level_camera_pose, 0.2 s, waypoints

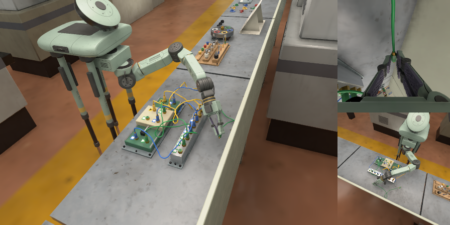R 172 806 815, 20 67 -71, 81 -52 -26, 14. Base. Camera 893, -6 63 77, 100 9 0
R543702454520567429581448474014 B500500500

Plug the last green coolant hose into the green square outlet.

R543702454520567429581448474000
